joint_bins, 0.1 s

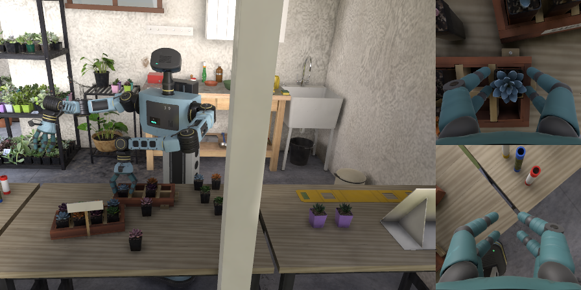R joints 54 69 -35 100 -113 94 -55, 531 -421 212, 36 -10 -93, -26 -97 0, 30, tips 19 -23 131, 19 23 131, -19 23 131, -19 -23 131. L joints 81 11 -95 91 -116 88 17, 484 -4 63, 29 12 -95, 41 -91 1, 57, tips 19 37 131, 19 -37 131, -19 -37 131, -19 37 131. Torso joints 670. Base. Camera 1606 856 886, -87 -31 -39, -36 93 5

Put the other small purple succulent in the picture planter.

128 128 128 128 128 128 128 67 128 128 128 128 128 128 128 128 128 128 128 128 129 128 129 128 129 129 128 133 128 128 128 128 128 128 128 128 128 128 128 128 128 128 128 128
